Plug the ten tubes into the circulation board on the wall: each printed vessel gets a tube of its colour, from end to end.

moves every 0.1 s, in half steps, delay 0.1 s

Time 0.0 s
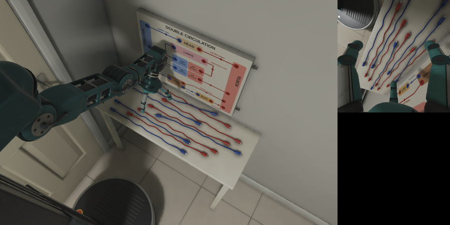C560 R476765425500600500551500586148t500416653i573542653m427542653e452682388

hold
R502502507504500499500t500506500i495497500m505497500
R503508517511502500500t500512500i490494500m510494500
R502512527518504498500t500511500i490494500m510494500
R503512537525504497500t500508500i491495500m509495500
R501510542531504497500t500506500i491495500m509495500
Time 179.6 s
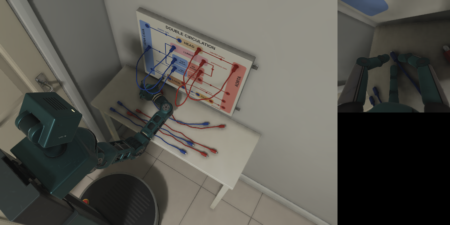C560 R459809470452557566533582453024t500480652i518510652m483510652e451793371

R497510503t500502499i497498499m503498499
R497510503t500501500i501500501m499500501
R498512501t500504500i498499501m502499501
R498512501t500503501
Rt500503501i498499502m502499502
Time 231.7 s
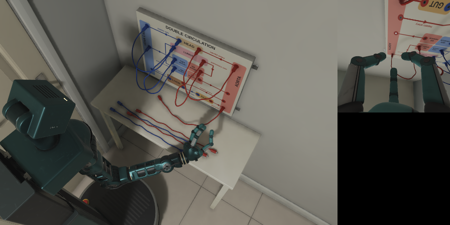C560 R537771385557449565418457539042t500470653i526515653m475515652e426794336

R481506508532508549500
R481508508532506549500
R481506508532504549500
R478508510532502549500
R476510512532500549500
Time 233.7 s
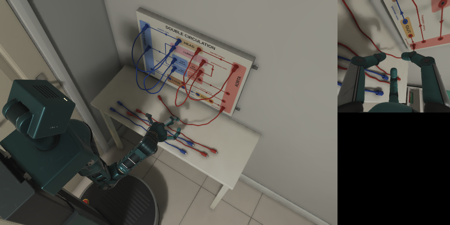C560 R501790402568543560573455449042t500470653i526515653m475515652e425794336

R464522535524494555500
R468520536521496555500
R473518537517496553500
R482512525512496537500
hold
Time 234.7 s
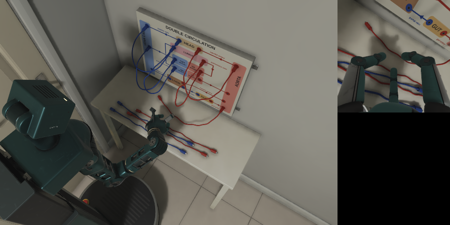C560 R492796412539558571586506449042t500470653i526515653m475515652e431793338

R485514545510496556500
R488512549508496561500
R495508551505496560500
R500504551504496559500
R505500550501498558500
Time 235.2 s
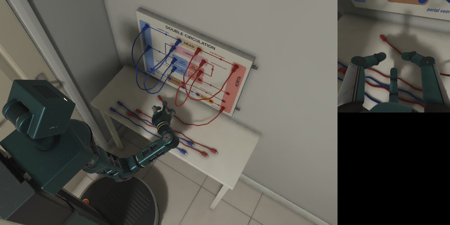C560 R488799425503564576572552453042t500470653i526515653m475515652e441791344

R506500552497498559500
R507498553495498558500
R507500553493498555500
R502508550491500546500
R498518545492500535500
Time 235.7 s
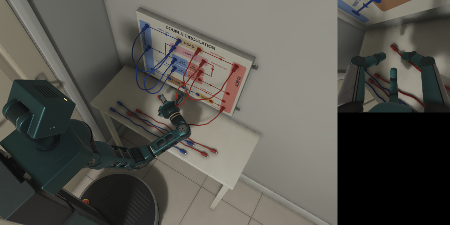C560 R489799440465559573533580451042t500470653i526515653m475515652e458783356

R494528533497500518500
R491534520
R494524508
R498508501500500497500
hold
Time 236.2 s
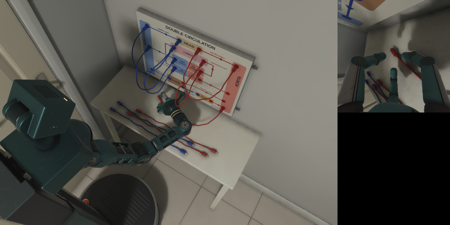C560 R487805445461557572527582450042t500470653i526515653m475515652e460781359

R500500500
R498502501t500503500i498499500m501499500
R496506508t500508500i493496500m506496500
R491510515t500506500i495497500m505497500
R488510520t500504498i494497498m505497498
R488512520500502500500t500502500i498499500m501500500
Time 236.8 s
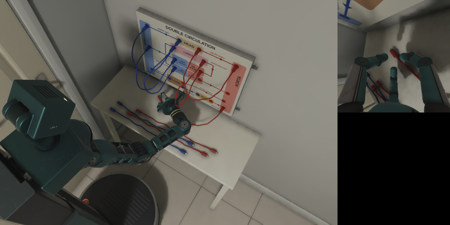C560 R486806447461557572527582450031t500477653i521512653m479512652e459781360

R490514519t500504500i496498500m503498500
R491514515m502499501
R494512512t500503500m503498500
R498512507m501499500
R498512504t500504499i494497498m505497498
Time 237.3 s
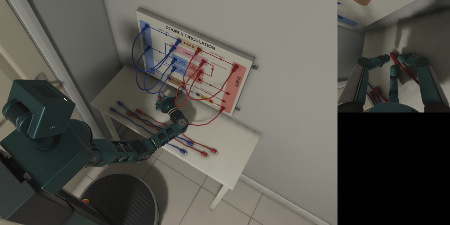C560 R484810452461557572527582449022t500482652i516509652m483510652e459781362

R498510504t500502500i498499500m503499500
R498512504t500504501i497498501
R498512501t500503501m501500502
Ri501501501m501499502
R498514501t500506500m497502502
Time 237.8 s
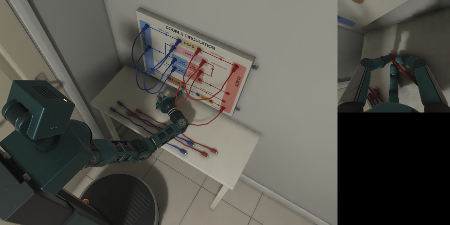C560 R484811452461557573527582450011t500486653i512507652m488507651e459780362

Rm496502501
Rt500506500i502501501
Rt500502498i498499499m501499500
Rt500505496i494497497m506497498
hold
Rt500506497
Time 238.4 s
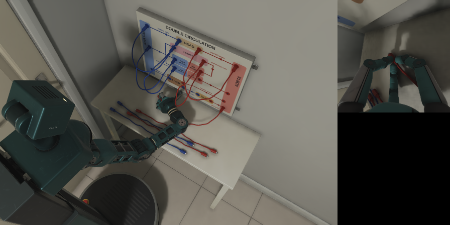C560 R484811452461557573527582450006t500490652i511506651m489506651e459780363

hold
hold
R501492494
R506472485
R517452471500502500500
R527446454501506502500
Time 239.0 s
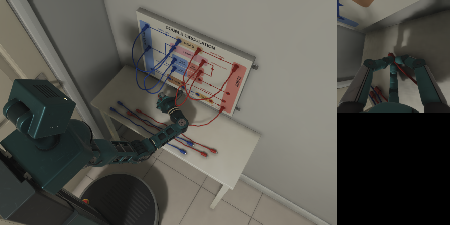C560 R485808450462557572527582449006t500490652i511506651m489506651e458781361

R538458446503516507500
R547476444503528510500
R548490445504534512500
R545494448505534509500
R545496451503534507500
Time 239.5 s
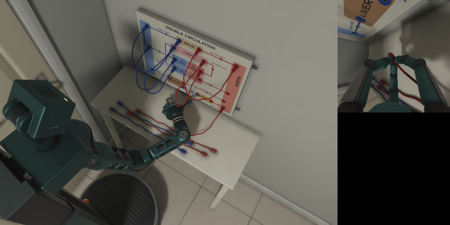C560 R496800436474553581510585448006t500491652i511506651m489506651e455786351

R545496451502534509500
R545494451501534507500
R543490452499534506500
R545486453499536506500
R545482453500536503500
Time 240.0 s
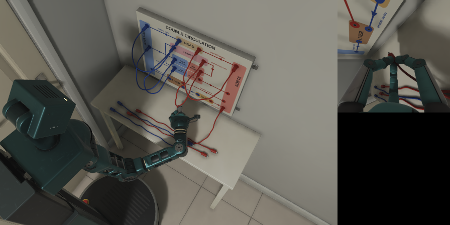C560 R509797423498551586487585449006t500491652i511506651m489506651e447790343

R544476456497536500500
R547470459496536498500
R549466465496534495500
R553464473494534492500
R557464485491532489500
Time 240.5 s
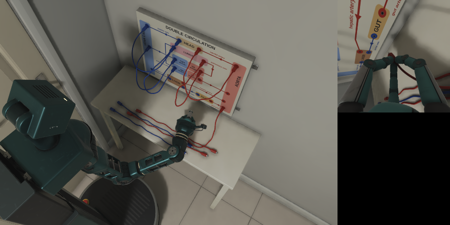C560 R524789411529553579472584454006t500491652i511506651m489506651e441791340

R561464499490528488500
R558476517492520491500
R549490532497512493500t500505498i495498498m506497497
R536502538
R522506534499502498500
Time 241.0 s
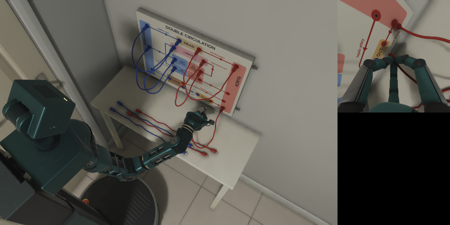C560 R539784416545555571471584454006t500491652i511506651m489506651e449789345

R508506519
R501502507
hold
Ri495499498m506498497
Ri495499498m506498497
R501500502i495499498m506498497
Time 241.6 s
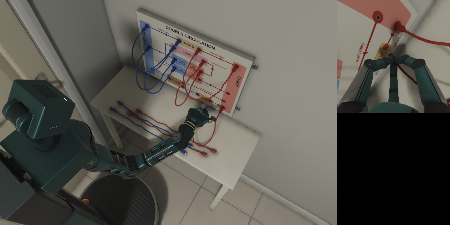C560 R540785418545555570471584454006t500491652i511506651m489506651e450788346

R506500508497500503500i495499498m506498498
R513498516494500505500i495499498m506498498
R514498520494500505500i495499498m506498498
R512498521494502502500i494499498m506498497
R510500518i494498498m506498497
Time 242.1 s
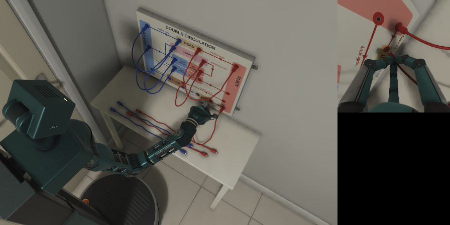C560 R542785422544559568468581451006t500491652i511506651m490506652e454786349

R507502512i494499498m506498497
R506502511i495499498m505498497
R506500511i495499498m506498497
R506500511i495499497m506498497
R506500511i494499497m506498497
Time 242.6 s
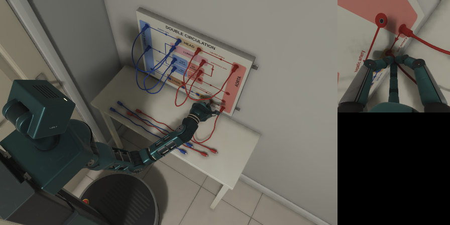C560 R544785425544559567468580450006t500491652i511506652m490506651e456785350

R507500512t500504498i494499497m506498497
R509500514i494499498m506499498
R510502515i495499498m506499498
R511502517i495499498m506499498
R511502517i495499498m506499497
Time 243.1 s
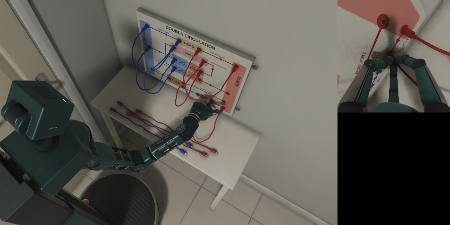C560 R545785426544560567468580450005t500491652i511506651m490506651e457784351

R511502517i495499498m506499497
R512504521
R513504523
hold
hold
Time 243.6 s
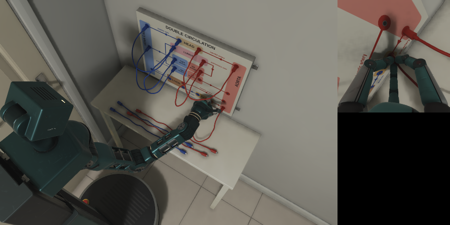C560 R545785427544560567467580450006t500492652i511506651m489506650e458784352

R509504514
R502502506
R499502498
R496502495t500504498i495497498m505497499
R496500495
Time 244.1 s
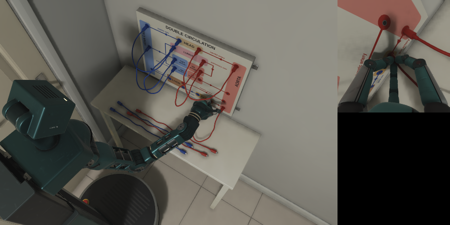C560 R545785427544559567468580450006t500491652i511506651m490506651e457785351

hold
hold
hold
R500502500t500503498i496498498m503498498
Rt500496500i501501500m498501500
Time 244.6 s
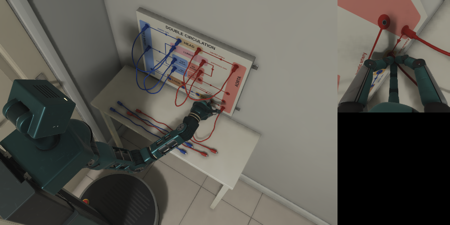C560 R545785426544559567468581450005t500491652i510506651m490506651e457785351

Rt500489500i507504501m493504501
R500500500t500487501i509505502m491505502
R500496500i508504501
R499490498
R495480491i501501500
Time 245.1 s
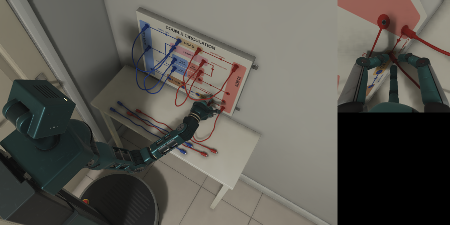C560 R545785426544559567468581450026t500478653i519511652m482510653e457785351

R492470484
R480460470
R469456453
R461456433503498503500
R457460422505496506500t500498500i502501500m498501500
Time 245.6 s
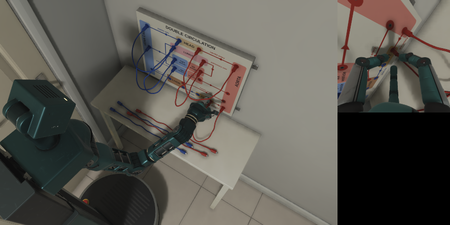C560 R540775418544559567468581450028t500478653i519511652m481511653e455786349

R451476414510490512500t500493500i506504500m493504500
R445492413515486519500
R434506422516480520500
R420516436515476519500
R411528457514474517500
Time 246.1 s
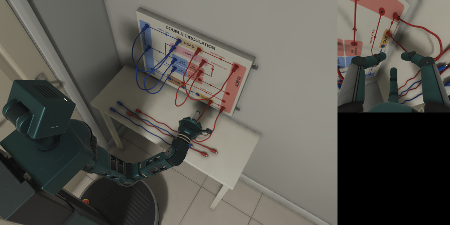C560 R521772395525555579462581456042t500471653i525515652m474515653e445791336

R406536476513472516500
R405540497510470512500
R406544512509468511500
R411544526506464508500
R414544537507462505500
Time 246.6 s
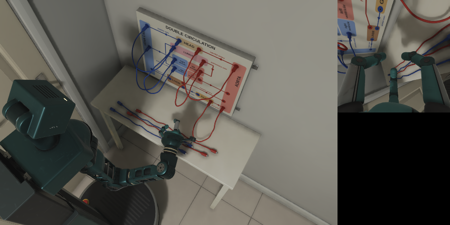C560 R498782394500549587465581454042t500471653i526515653m474515653e432793335

R420540544505462503500
R424534549506462501500
R426530552504462499500
R429530552504462499500
R429528552505462496500
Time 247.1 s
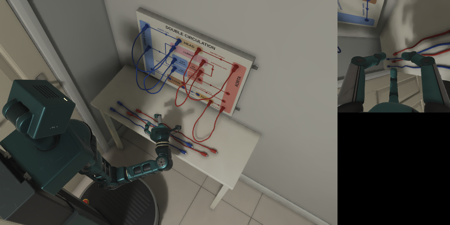C560 R474792408466545583484584448043t500471653i526515653m474515653e428794336

R430526554505464496500
R430526554503464495500
R430524554504464492500
R433520554504464489500
R438518553504464489500
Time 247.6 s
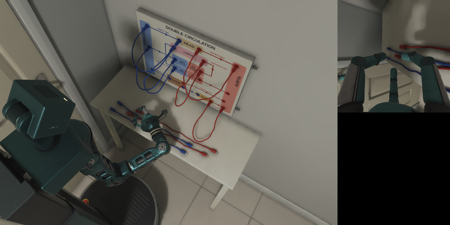C560 R456798421445545570505586449043t500471653i526515653m474515653e431793339

R442512549505468483500
R448504547506470479500
R454496542507472477500
R460494540507476477500
R465500536506480479500
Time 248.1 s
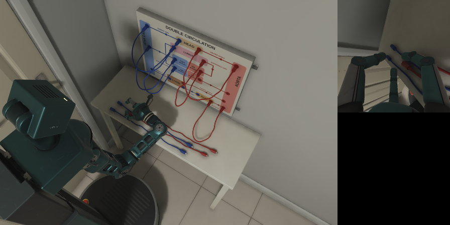C560 R441800433435553555534584458043t500471653i526515653m474515653e437791348

R468510531506486482500
R476522522
R484530513
R493522503500500503500
hold
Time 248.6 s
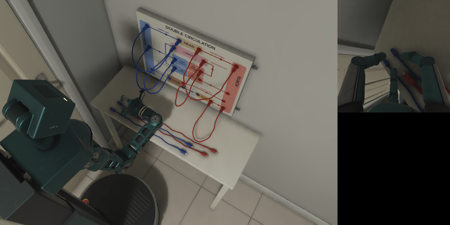C560 R435805439436557551545582464043t500471653i526515653m474515653e437790353

hold
hold
R492504506t500504500i497499500m503498500
R484510513t500509500i493496500m508495500
R480512516499502498500t500502499i498499499m503499499
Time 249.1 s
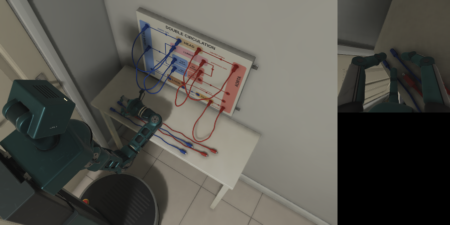C560 R434806440436557551545582465039t500473653i524514653m476514653e437790353

R480512514t500505498i493496498m507496497
R483514511t500505500i496498500m504498500
R488514510t500503501
R491514508t500503501i498499501m502499501
R494512505t500502499i497498499m503498499
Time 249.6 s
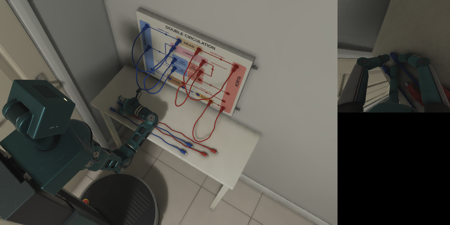C560 R429810444437558551545582464023t500480653i518510652m483510653e436791354

R495512504t500506498i492496497m507496497
R497510503t500503500i497498500m503498500
R498510501t500503501i498499501m502499501
R498510501t500503501i504502502m496502502
Rt500501499i499500500m501500500
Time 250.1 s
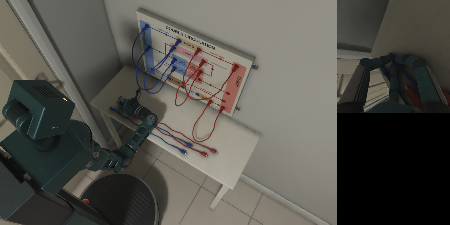C560 R429811444437557552545582464011t500485652i512507651m488507651e435790354

R498512501t500502498i496498498m503498498
hold
R498510501t500503499i496498499m504498499
Ri496498499m504498499
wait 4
R505490496498500501500t500502499
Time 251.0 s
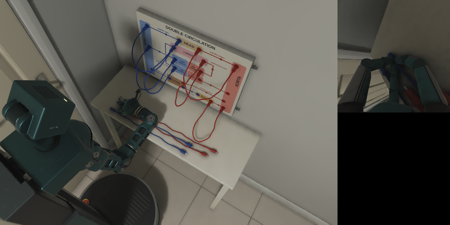C560 R429811444437557552545582464007t500489651i510506651m490506650e436790354

R511470491
R511456486499504496500
R505456481499506486500t500501500
R482470491499512470500m504497498
R462486507500516459500i496497498
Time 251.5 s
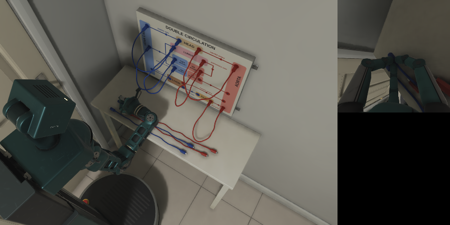C560 R431804441441561553548579462006t500490650i511506651m490506651e435791351

R461486516503518453500
R475478517505520452500i495497498
R492476519506522454500m505497498
R502480519506524454500
R511484520507524455500t500502499i495497497
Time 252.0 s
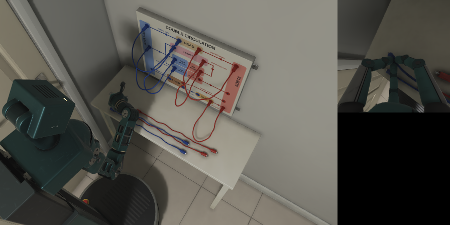C560 R425799445480576561569556453006t500490651i510506651m490506651e427793346

R516486520509526457500t500503499i494496497m506496497
R522488518508526460500
R525488515508526460500t500501500i495497498m505497498
R525486515508526460500t500502499i495497497
R525486515508526460500i494496497m506496497
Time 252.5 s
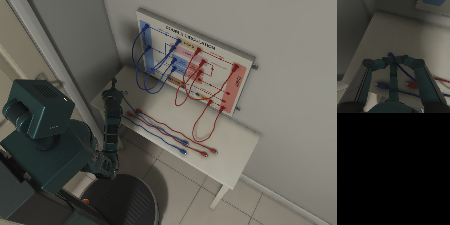C560 R431795450525571566573531439005t500490651i510506652m490506652e423793345

R527488514510524458500t500503499
R529488513509524457500m507496496
R530486512509524457500i493496496
R531484513510524458500t500502499i494497497m506497497
R531486513509522457500
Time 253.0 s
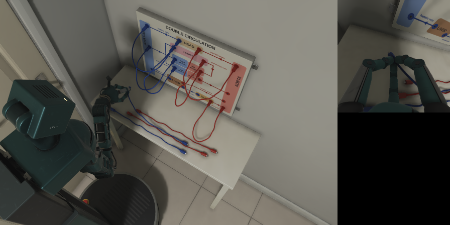C560 R439791454563549561565510425005t500491651i510506652m490506652e421793346

R531486513509520457500t500503498i493496496m507496496
R531484513509520457500
R535484515507520455500t500502499i494497497m506497497
R538482518509518457500
R540484524507516461500
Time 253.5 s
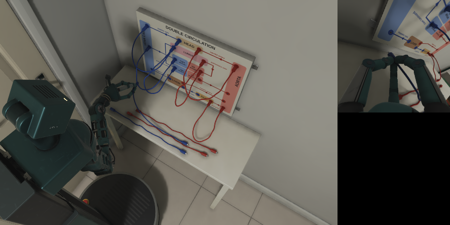C560 R448786458586514549550493414005t500491650i510506652m490506652e419792351

R541490534505510468500t500503499i493496497m507496497
R541496541502506477500
R536502541i493496496m507496496
R525504534
R514504520
